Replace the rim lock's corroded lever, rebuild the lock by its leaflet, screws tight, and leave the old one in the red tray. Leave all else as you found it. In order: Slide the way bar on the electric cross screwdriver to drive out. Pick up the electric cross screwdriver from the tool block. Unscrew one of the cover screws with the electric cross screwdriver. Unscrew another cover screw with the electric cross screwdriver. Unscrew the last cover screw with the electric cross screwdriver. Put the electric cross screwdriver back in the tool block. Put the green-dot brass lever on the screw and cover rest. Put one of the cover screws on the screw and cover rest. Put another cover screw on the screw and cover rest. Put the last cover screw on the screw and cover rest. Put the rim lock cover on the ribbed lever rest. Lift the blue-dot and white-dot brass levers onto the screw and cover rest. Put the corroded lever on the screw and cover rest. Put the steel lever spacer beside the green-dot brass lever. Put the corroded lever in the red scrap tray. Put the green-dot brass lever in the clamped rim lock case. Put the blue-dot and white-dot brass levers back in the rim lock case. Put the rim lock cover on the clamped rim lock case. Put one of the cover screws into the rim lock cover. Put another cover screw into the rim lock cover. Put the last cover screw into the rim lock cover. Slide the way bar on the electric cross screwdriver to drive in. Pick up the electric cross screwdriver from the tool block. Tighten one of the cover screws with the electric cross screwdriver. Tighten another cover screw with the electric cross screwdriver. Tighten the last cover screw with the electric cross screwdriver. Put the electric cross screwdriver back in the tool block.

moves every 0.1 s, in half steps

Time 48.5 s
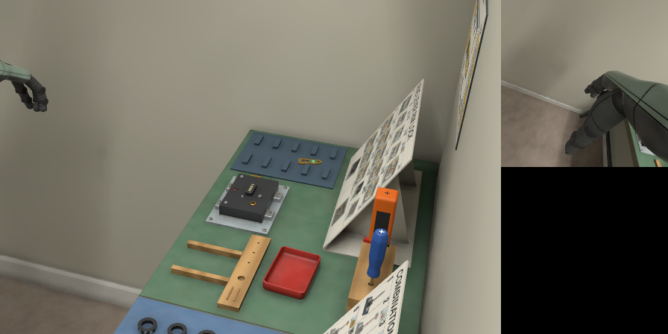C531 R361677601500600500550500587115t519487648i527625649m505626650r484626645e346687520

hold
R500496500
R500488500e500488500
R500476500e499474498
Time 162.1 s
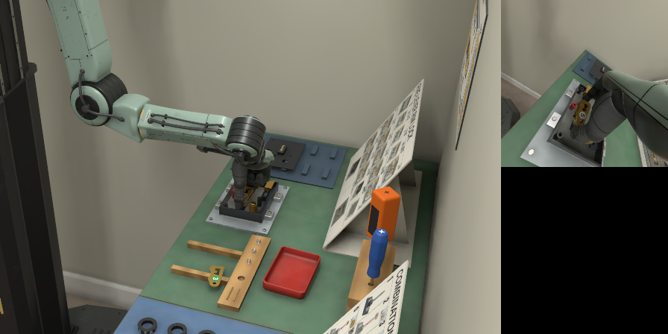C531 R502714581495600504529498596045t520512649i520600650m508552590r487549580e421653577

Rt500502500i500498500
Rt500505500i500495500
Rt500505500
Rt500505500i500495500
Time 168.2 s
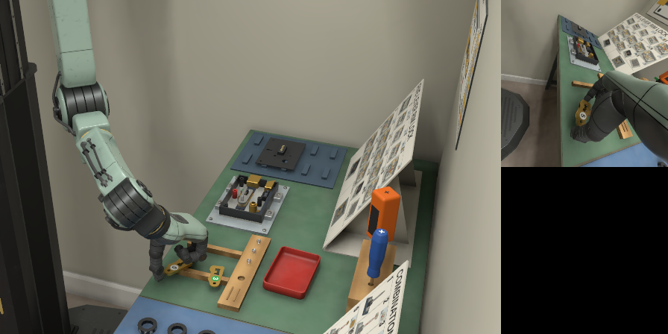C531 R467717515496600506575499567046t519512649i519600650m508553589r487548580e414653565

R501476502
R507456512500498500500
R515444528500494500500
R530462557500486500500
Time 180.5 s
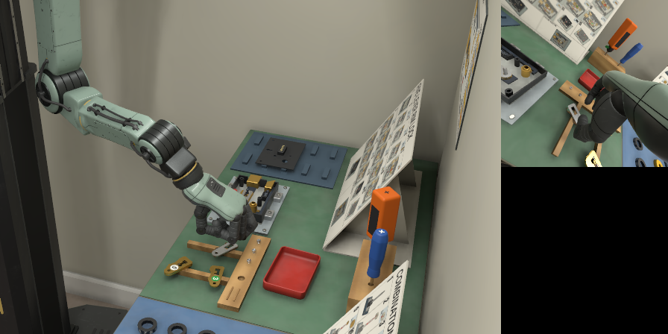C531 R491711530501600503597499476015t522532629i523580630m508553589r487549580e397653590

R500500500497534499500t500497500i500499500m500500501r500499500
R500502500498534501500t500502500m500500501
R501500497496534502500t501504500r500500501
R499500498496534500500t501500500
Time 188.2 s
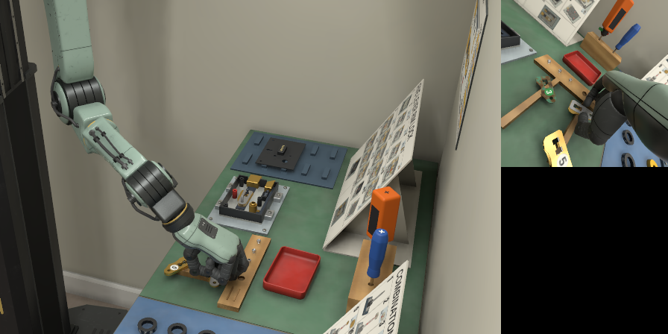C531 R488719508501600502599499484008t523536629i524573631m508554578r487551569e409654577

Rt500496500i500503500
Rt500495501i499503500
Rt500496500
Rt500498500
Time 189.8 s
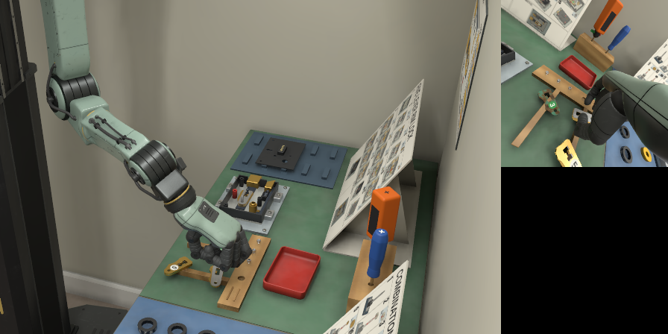C531 R489714514501600502595500468012t523534629i523578631m508552589r487549579e405654583

R505498545497534499500
R504498543497536499500
R504500543499536498500
R506500542499534498500
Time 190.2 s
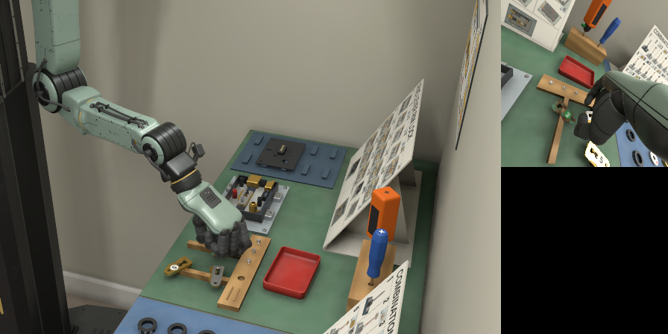C531 R490713523502600500582498443012t523534629i523578631m508552589r487549580e396653590

R506498542497532499500
R505498540497532499500
R503506532499526498500
R504516520499518498500
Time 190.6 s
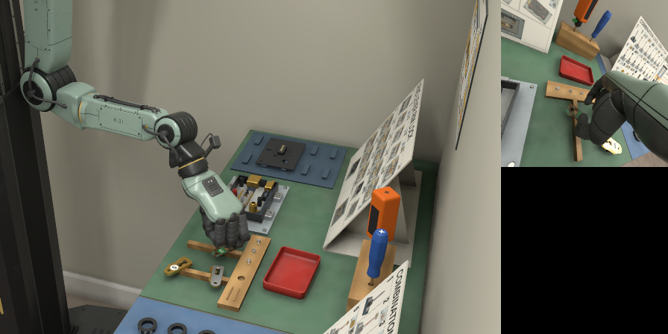C531 R491714531502600498569497427012t523534629i523578631m508552589r487549580e390653591

R501516511
hold
hold
hold
R500512500503500501500
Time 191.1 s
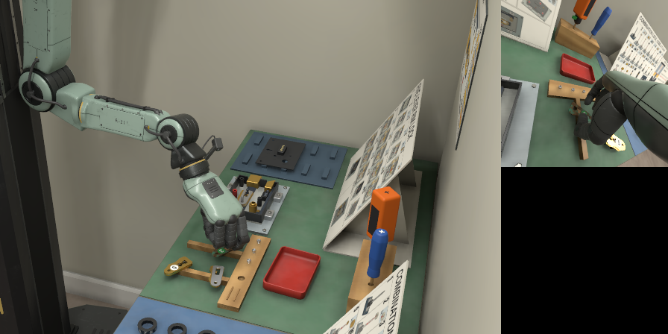C531 R491715531502600497567497426012t523534629i523578631m508552589r487549580e389652590

R501524497
R501522497
R502514499
hold
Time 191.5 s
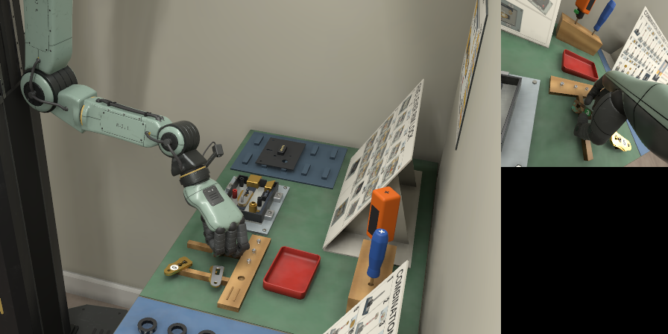C531 R491720531502600499567498426012t523534629i523578631m508552589r487549580e390653590

hold
hold
Rt499503500i500496500
Rt499505500i500495500
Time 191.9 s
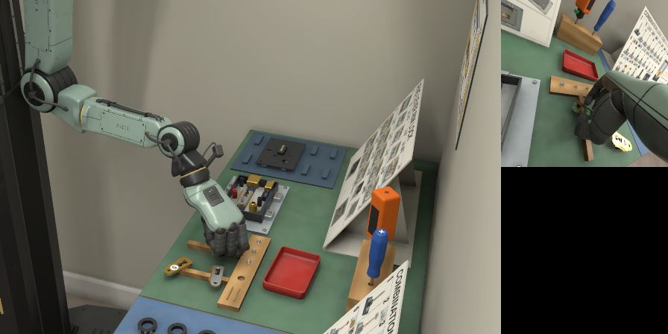C531 R491720531502600498567498426009t522536629i523576631m508552589r487549580e390653590

Ri501495500
Rt500498500i500499500
Rt501500499i501497499r500500499
Rt501503498i501496498m500500496r500500496
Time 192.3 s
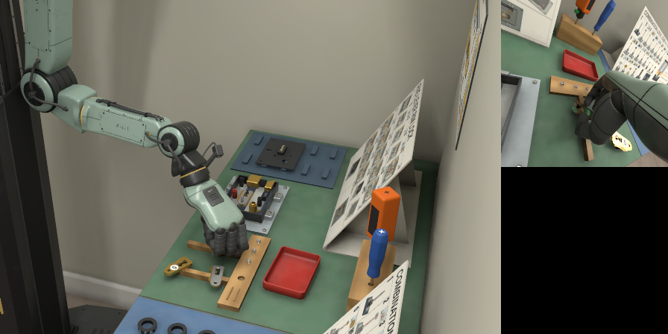C531 R491720531502600499567498426008t522536629i524574631m508552589r487549580e390653590

Ri501496498
Rt500505498i500495498m500500496r500500496
Rm500500496r500500497
Rm500500496r500500497
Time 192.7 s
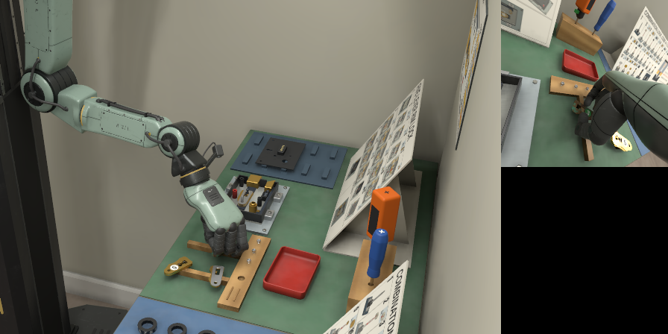C531 R491720531502600499567498426008t522536629i524574631m508553583r487549574e390653590

Rm500500496r500500497
R500496500m500500496r500501497
R500486500
R507476496500504500500m500501497r500501497
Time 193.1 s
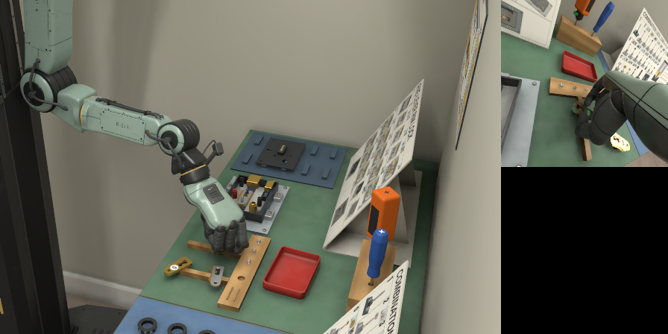C531 R491718531502600498567498426008t522536629i524574631m508553578r487550570e390653590

R515468494500510500500
R527464491500514500500
R535464486500518500500m500501499r500502499
R547472482500522500500
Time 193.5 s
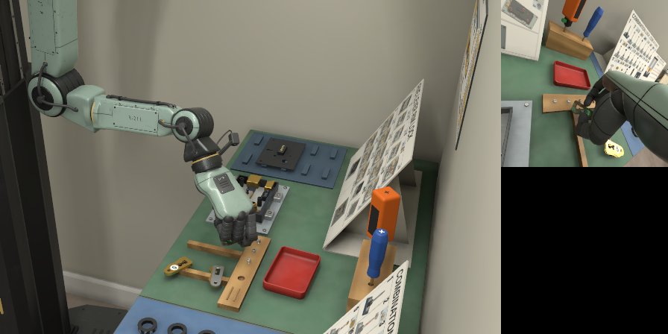C531 R498710529502600498557497418009t522536629i524574631m508554576r487551568e395654587

R557486479500528500500
R562496476500532500500
R564500475498532501500
R564498475498532501500
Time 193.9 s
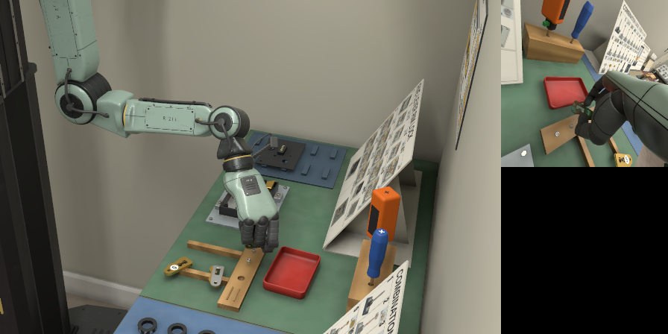C531 R510709524502600497539497408009t522536629i524574631m508554576r487552568e412654580

R564498475500532500500
R562500476500532500500
R562504476500532500500
R549514481500524500500
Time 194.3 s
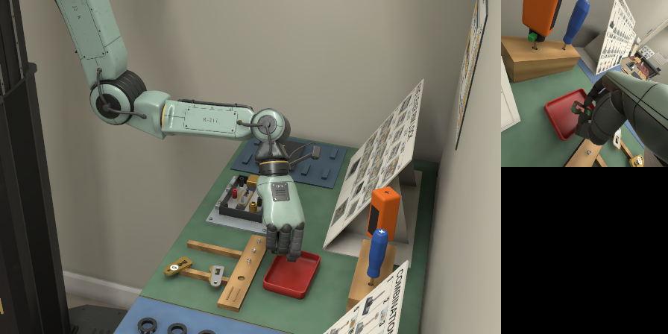C531 R525710518501600497512497401009t522536629i524574631m508554576r487552568e432651574

R527528491500514500500
R508528498
hold
R498500501
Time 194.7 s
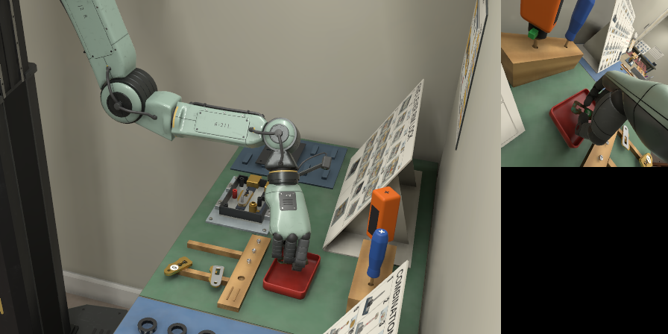C531 R527714517501600497508497400009t522536629i524574631m508554576r487552568e438649573

hold
hold
hold
R500518500
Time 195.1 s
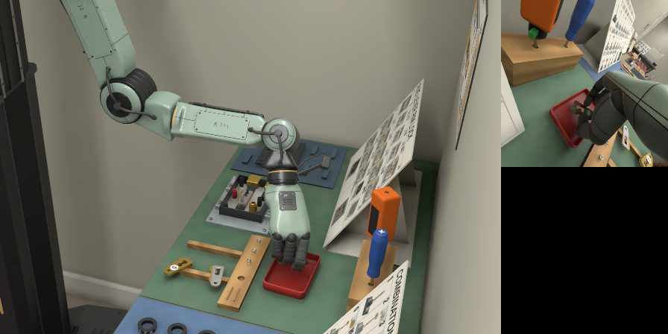C531 R527715517501600497509497400009t522536629i524574631m508554576r487552568e438649573

R499534498
R499534498
R500526500t500503499i501496499
R500514500t500501500i500499500
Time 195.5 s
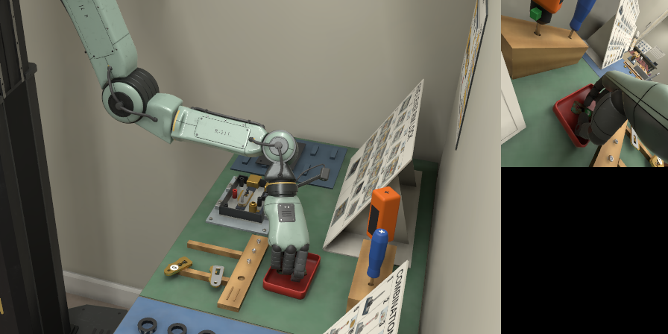C531 R527722517501600497509497400009t522536629i524574631m508554576r487552568e439648572

R498504501t500499500i500501500
hold
Rt500499500i500502500
Rt500497500i499504500m500499505r500498505
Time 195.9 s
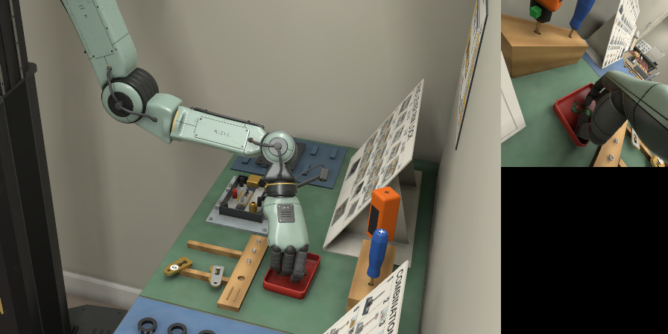C531 R527722517501600497509497400011t522535629i524576631m508554576r487552568e439648572

Rt500499500m500500507r500497508
Rm500500507r500497508
Rm500500507r500499506
Rm500499505
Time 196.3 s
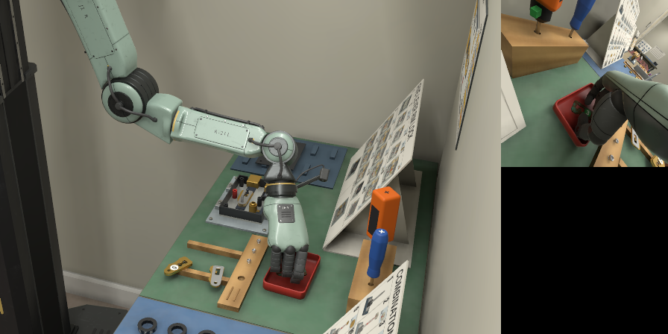C531 R527722517501600497509497400013t522534629i523578631m508554586r487549578e439648572

Rm500499504r500500502
hold
Rm500500502r500500501
R500498500m500500501
R500490500
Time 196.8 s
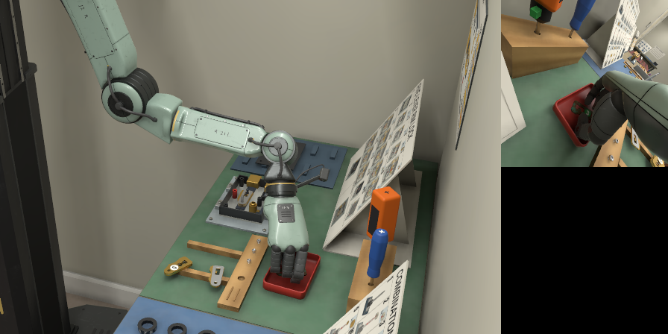C531 R527722517501600497509497400012t522534629i523579631m508553589r487549579e439648572

R500476500
R500456500
R500442500
R500442500
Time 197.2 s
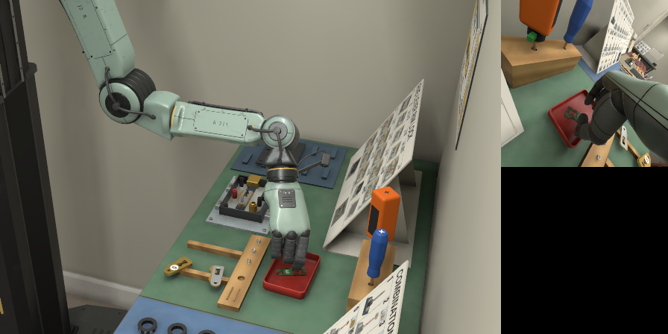C531 R527711517501600497509497400012t522534629i523579631m508553589r487549579e437649573

R500454500
R500474500
hold
hold
hold
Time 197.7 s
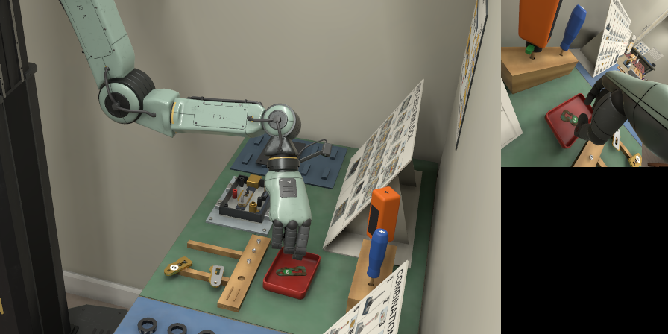C531 R527707517501600497509497400012t522534629i523579631m508553589r487549579e437649573

hold
Rt501497505i499505506
Rt501484515i497519516
Rt501467519i496535517
Rt498462512i498534509
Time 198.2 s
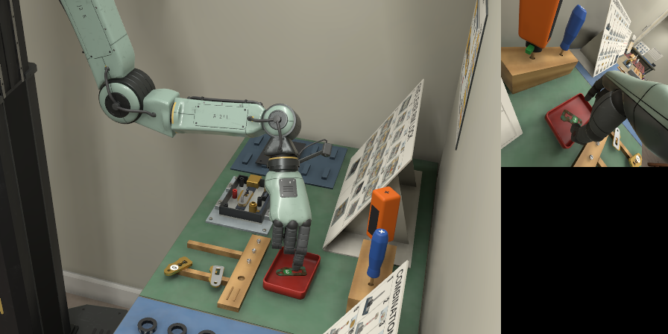C531 R527707517501600497509497400053t523508648i519609650m508553589r487549579e437649573

Rt498471503i500524500
Rt497486498
Rt498495499
hold
hold
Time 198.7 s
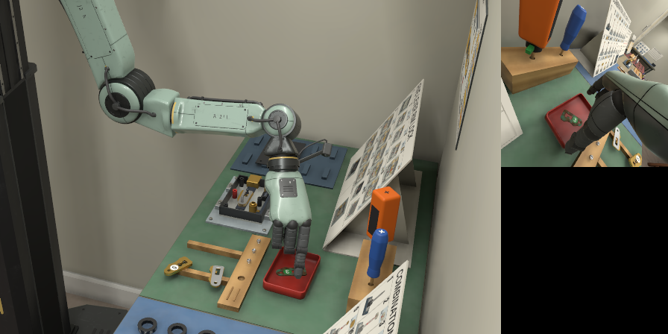C531 R527707517501600497509497400083t519487647i519625648m508553589r487549579e437649573

R496500500500490500500t500506501i500498501
R490500498500480500500t500510501i500495501
R485500497500472500500t500512501i500492502
R484498495500468500500t500511500i500492500
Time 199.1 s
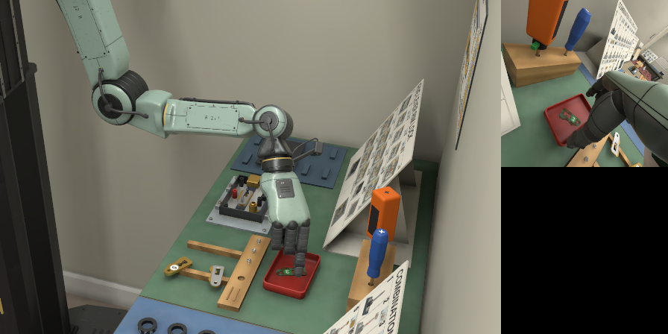C531 R525707517501600497522497402068t520497649i520616651m508553589r487549579e432651573

R482500496500466500500t500510500i500494499
R482502496502464499500t500510500i500495499
R482502496502464499500t500506500i500494499
R480502497502464499500t500505500i500492500
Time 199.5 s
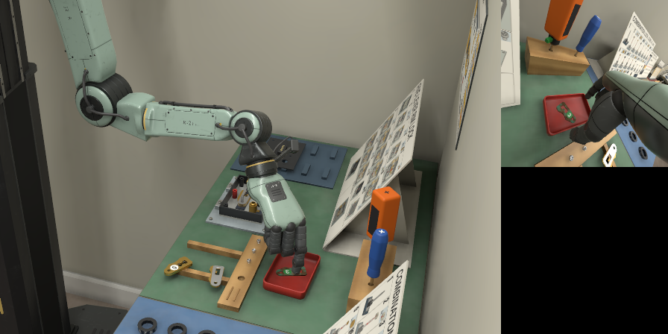C531 R521707516501600499547498412052t520509649i520608650m508553589r487549579e423653575

R480502497503464501500t500501500i500499500
R481500494500466500500t500507500i500496501m500500498r500500498
R482502496500466500500t500501500i500497500m499500500r500500501
R482502496502464499500m500500501r500500501
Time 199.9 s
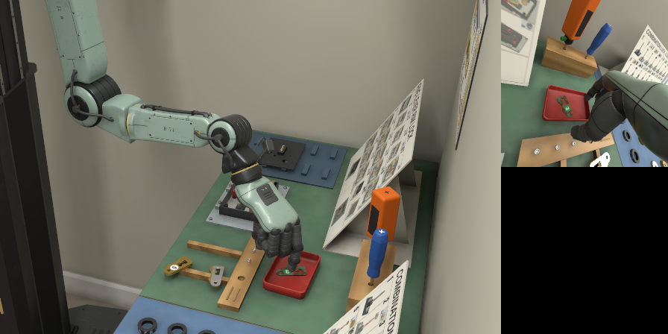C531 R518707515501600499567499426045t520514649i520604651m508553588r487549579e417653576

R482500496502464499500i500498499
R482500496502466499500
R484500495503466501500
R482502496501464502500
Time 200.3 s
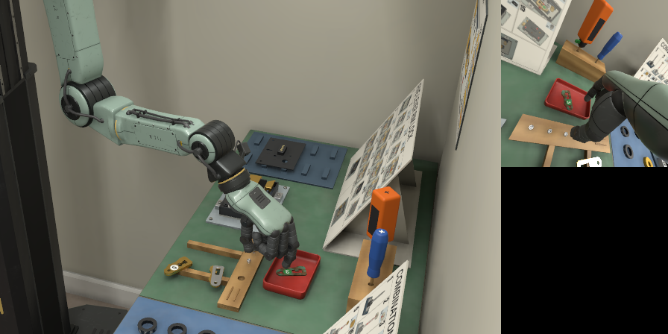C531 R513707514501600501586500449045t520512649i520600650m508553590r487549580e415654575

R482502496500464500500
R482502496502464499500
R484500495502464499500
R482500496501464502500
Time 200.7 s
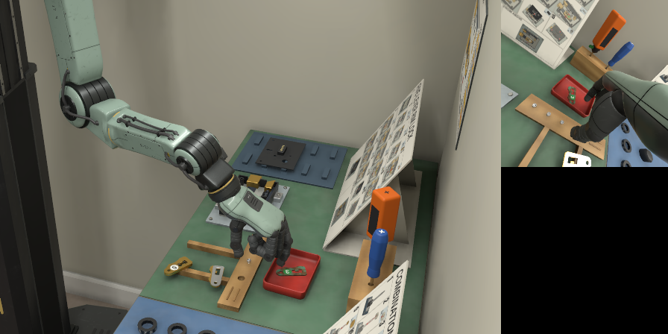C531 R510707513501600502597499475045t520512649i520600650m508553590r487549580e415653573

R482500496501464502500
R482500496503466501500
R482500496503466501500
R482502496503464501500
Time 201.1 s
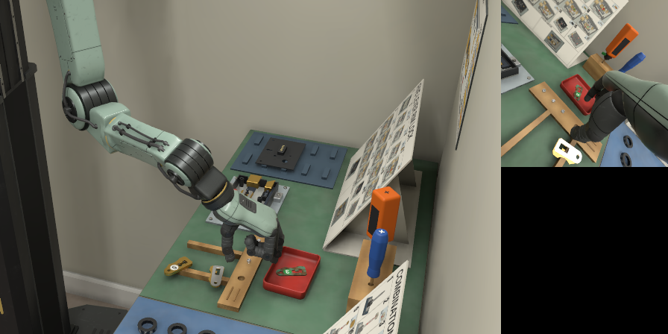C531 R505708513500600503600500502045t520512649i520600650m508553590r487549580e418653569

R484502495503464501500
R484500495501464502500
R482500496501466502500
R483500498503466501500
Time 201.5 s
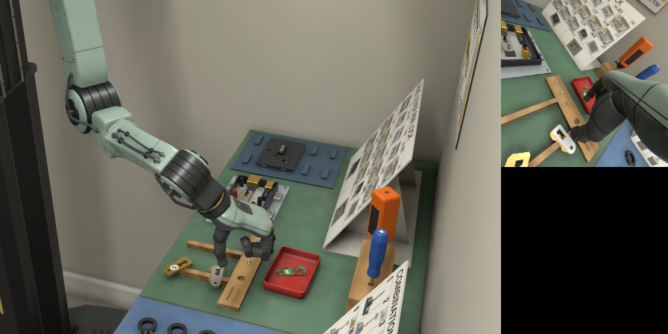C531 R502708512499600503596500527045t520512649i520600650m508553590r487549580e421651563

R483502498503464501500
R482502496501464502500
R484500495501466502500
R482500496503466501500
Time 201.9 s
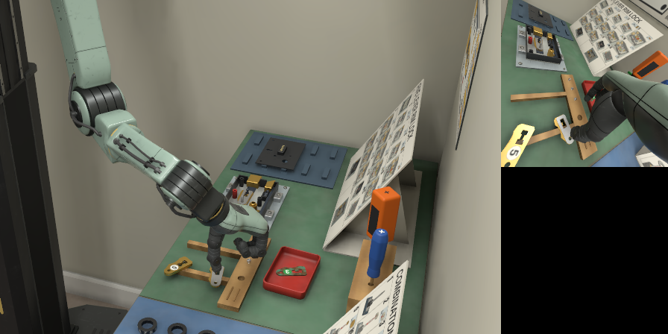C531 R498708511498600504584500554045t520512649i520600650m508553590r487549580e425649557

R482500496503464501500
R483500498501464502500
R485500497501464502500
R485502497501466502500
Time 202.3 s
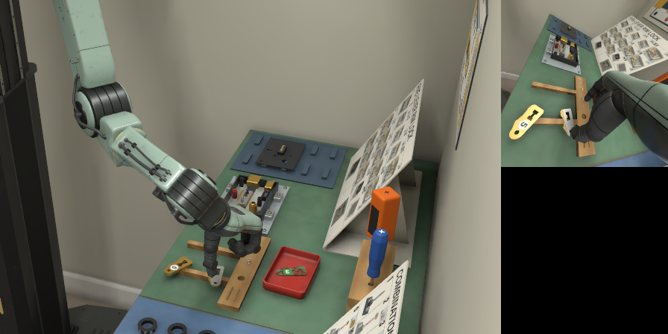C531 R494708510497600504566499575045t520512649i520600650m508553590r487549580e429647551

R482502496503466501500
R482500496503464501500
R482500496501464502500
R485500497501466502500
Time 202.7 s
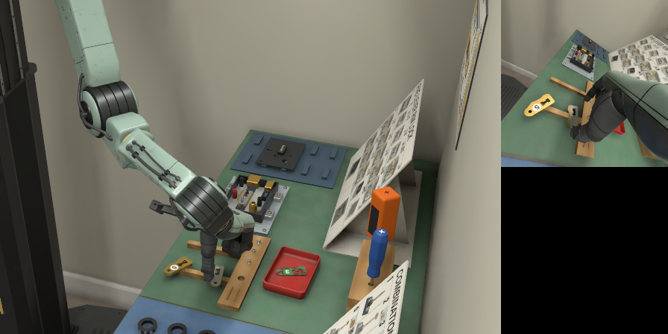C531 R490709509496600504543499590045t520512649i520600650m508553590r487549580e433644546

R490504498501470502500
R496508500500476500500
R498510501500480500500
R498510501500480500500
